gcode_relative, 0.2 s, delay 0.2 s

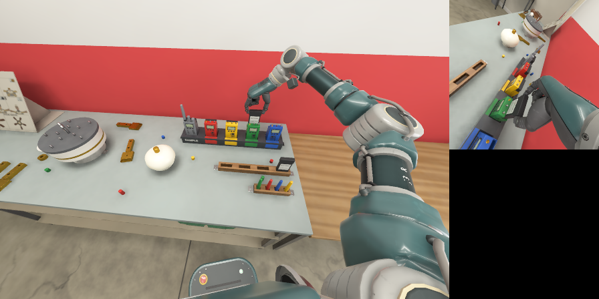R 642 -232 987, 1 -3 -100, 24 97 -2, 32, tips 14 14 124, 14 77 125, 7 45 63, -11 43 56, -22 41 51. Base. Head -9 50. Camera 130 -17 1378, 63 -10 -77, -16 -99 0

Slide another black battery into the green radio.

G91 G1 X0.7 Y-0.3 Z-20.4 A0.0 B0.0 C0.0 S16.6
